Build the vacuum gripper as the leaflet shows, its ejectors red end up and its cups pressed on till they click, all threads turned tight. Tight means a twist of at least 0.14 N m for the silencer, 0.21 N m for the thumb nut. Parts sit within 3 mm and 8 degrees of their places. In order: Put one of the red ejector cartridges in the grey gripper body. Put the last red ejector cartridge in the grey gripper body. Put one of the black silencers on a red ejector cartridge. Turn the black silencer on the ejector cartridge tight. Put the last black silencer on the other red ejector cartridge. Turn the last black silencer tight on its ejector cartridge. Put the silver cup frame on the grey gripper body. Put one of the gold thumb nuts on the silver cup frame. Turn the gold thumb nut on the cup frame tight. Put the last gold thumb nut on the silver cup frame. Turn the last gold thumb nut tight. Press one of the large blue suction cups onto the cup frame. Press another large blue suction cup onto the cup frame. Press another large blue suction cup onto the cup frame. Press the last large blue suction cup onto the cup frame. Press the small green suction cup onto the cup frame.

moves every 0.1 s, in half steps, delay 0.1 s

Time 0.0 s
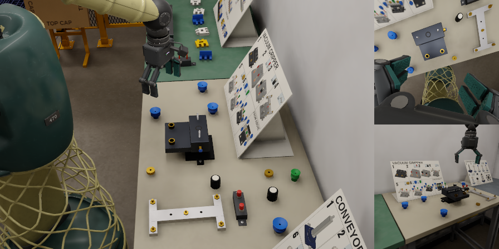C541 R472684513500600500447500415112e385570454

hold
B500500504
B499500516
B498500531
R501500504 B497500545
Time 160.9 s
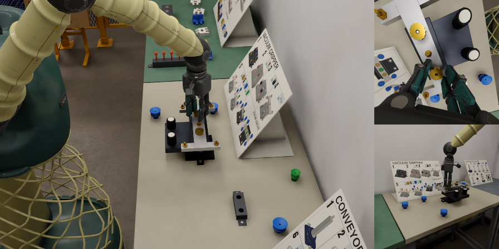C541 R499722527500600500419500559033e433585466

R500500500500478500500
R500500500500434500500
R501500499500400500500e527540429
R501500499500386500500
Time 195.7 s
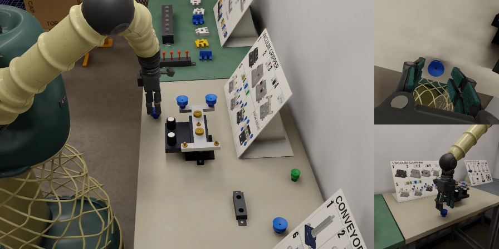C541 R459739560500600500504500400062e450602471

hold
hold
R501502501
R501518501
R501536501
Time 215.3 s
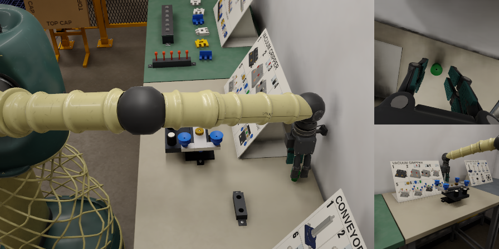C541 R575740477499600499504499400050e467649438

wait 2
R499518501
R499536501
R500540500
R501526501
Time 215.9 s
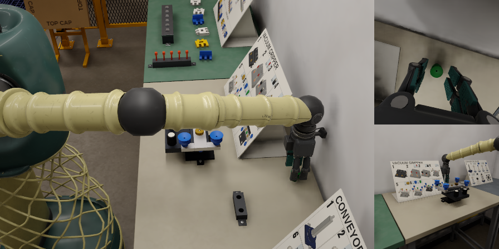C541 R574744477499600499504499400050e467650438

R499512501
hold
R500500500
R500500500500500500460
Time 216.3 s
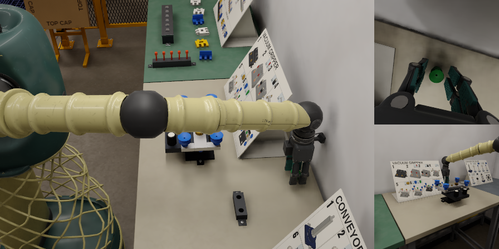C541 R575748477499600499504499400050e468652438

R500500500500500500460
R499498501500500500460
R499498501500500500464
hold
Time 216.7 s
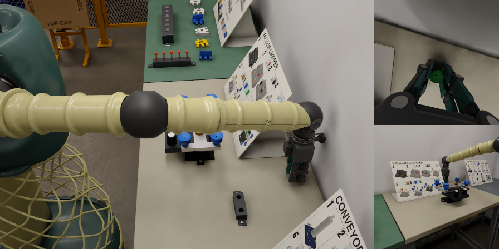C541 R575748477499600499504499400026e468652438

hold
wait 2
R501490501
R499478501e497494494
R488460505
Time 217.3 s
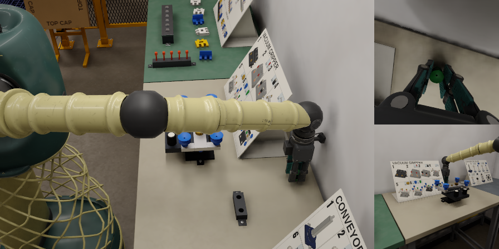C541 R575747477499600499504500400025e468652438

R473446509
R445434520
R417432530e458428457
R402434538
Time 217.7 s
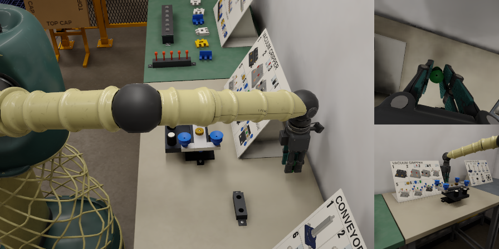C541 R569737479500600499504499400025e463642434

R400438542
R402440547e454432474
R400442551e457440477
R400444551e457442483
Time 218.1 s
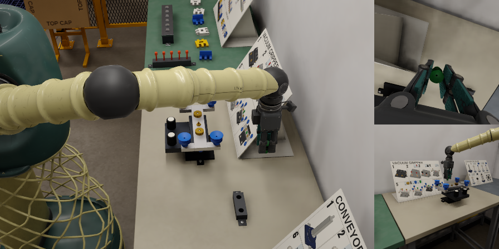C541 R548724488501600499504499400025e453626427

R400448554e458444490
R398454558e461448495
R397460559e463450498
R396472558e467454503
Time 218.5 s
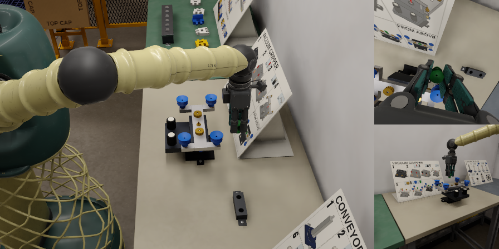C541 R527713500500600499504499400025e443614424

R398486558e473462506
R409506551e483474508
R426522541e494486508
R454530526e502496509
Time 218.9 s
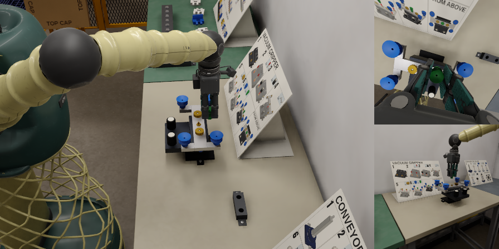C541 R506709512500600499504499400025e437605425

R477530513
R491520505
R497510503
hold
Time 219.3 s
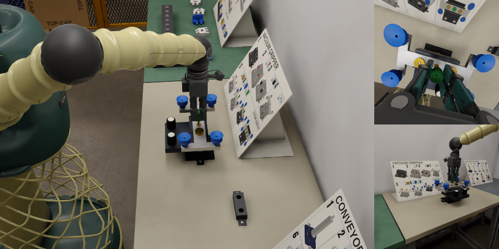C541 R499715515499600499504499400025e438605427

hold
R500500500
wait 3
R501502501
R501504501
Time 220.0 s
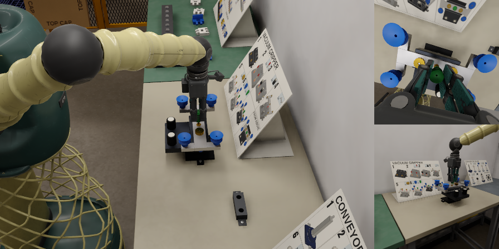C541 R499716515499600500504500400025e438605427

R501508501
R500510500
R499510501
R499510501
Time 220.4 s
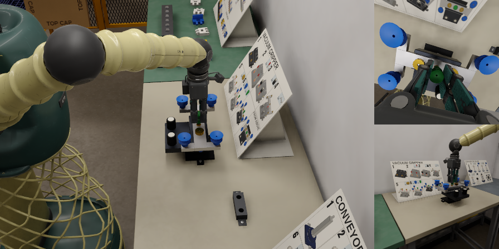C541 R499717515499600499504499400025e439605427

R500512500
R500512500
R500510500
R500510500
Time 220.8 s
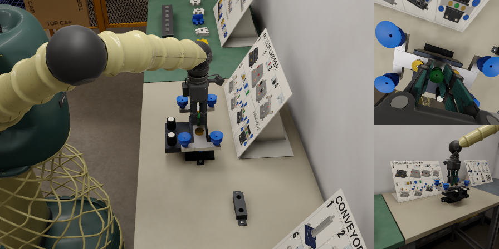C541 R499719516499600500504500400025e440606428

R500514500
R500520500
R499524499e510514496
R501500501
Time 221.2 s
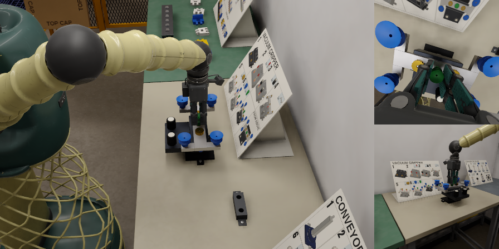C541 R499720516500600500504500400025e440606428

R500500500
hold
hold
hold
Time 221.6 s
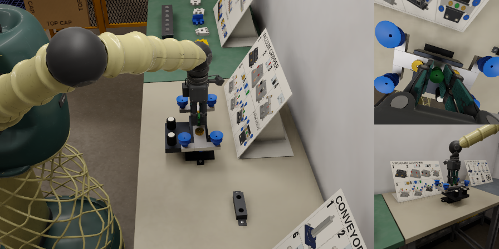C541 R499720516500600500504500400025e440606427

hold
R500500500500500500517
hold
hold
hold
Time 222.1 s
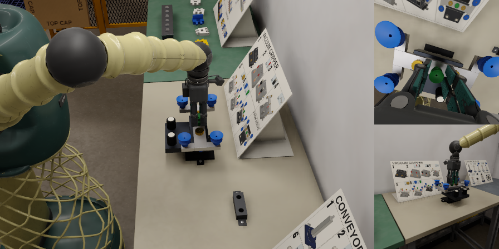C541 R499720516500600500504500400043e440606427

R499498501
R500482500
R500460500500500500537
R494438500
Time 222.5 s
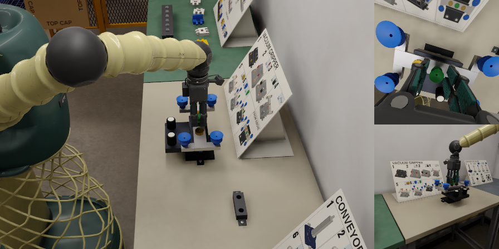C541 R499719516499600500504500400043e439606427

R489424500
R475418499e459466488
R456422500e456468481
R442442499499500501500e456472478
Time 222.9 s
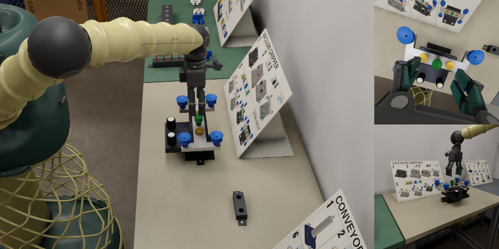C541 R497703515500600500504500400080e432599425

R436464496e460476480
R446484498e470484485
R462494500
R480500499
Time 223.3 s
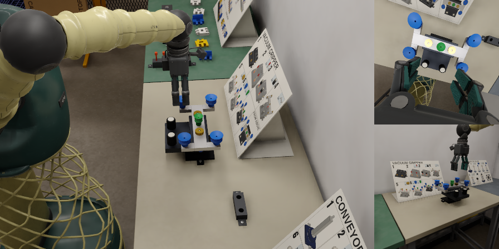C541 R484694515500600500504500400079e423594421

hold
hold
R499500501
R499500501
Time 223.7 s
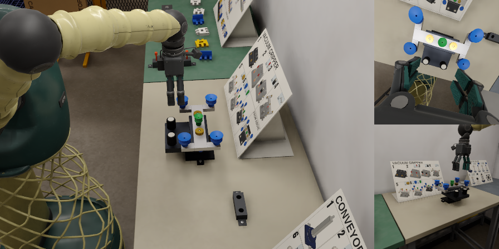C541 R482694515499600500504500400079e422593420

hold
hold
hold
hold
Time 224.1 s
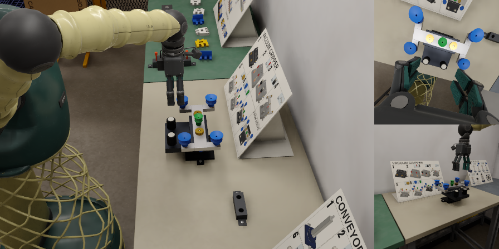C541 R482694515499600500504500400079e422593420

hold
hold
hold
hold
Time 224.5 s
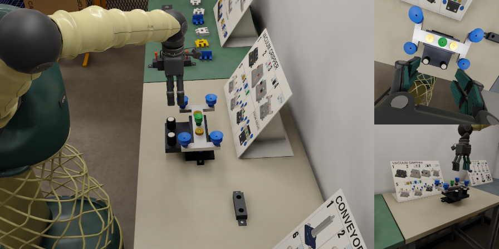C541 R482694515499600500504500400079e422593420

done
